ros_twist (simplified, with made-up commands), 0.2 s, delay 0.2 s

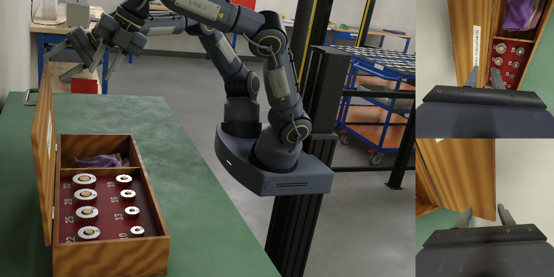R 739 50 312, 82 0 -57, 57 0 82, 60. L 635 295 366, 42 0 -91, -91 0 -42, 29. Base. Camera 713 1295 616, -32 -88 -37, -95 29 12

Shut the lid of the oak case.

right_twist: {linear: {x: 0.033, y: 0.003, z: -0.024}, angular: {x: 0.00, y: 0.00, z: 0.00}}
right_gripper: {position: 0.060}
left_twist: {linear: {x: 0.000, y: 0.000, z: 0.000}, angular: {x: 0.00, y: 0.00, z: 0.00}}
left_gripper: {position: 0.029}
cmd_vel: {linear: {x: 0.000, y: 0.000}, angular: {z: 0.00}}
